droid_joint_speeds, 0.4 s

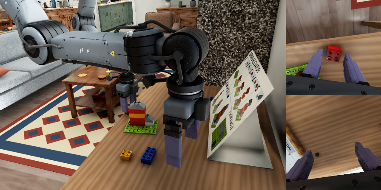R joints 30 0 0 66 -4 -96 4, 600 -240 958, 0 0 -100, 0 100 0, 94. L joints -31 2 -24 103 33 -70 -16, 198 138 785, 0 0 -100, 12 99 0, 48. Torso joints 592. Base. Camera 743 -628 1266, -48 78 -41, 86 50 -5

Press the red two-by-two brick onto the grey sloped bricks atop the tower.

[0.00, 0.00, 0.00, 0.00, 0.00, 0.00, 0.00, 0.00, 0.01, -0.08, 0.10, -0.14, -0.13, 0.11, 0.01, 0.92, 0.000, 0.000, 0.000, 0.000]
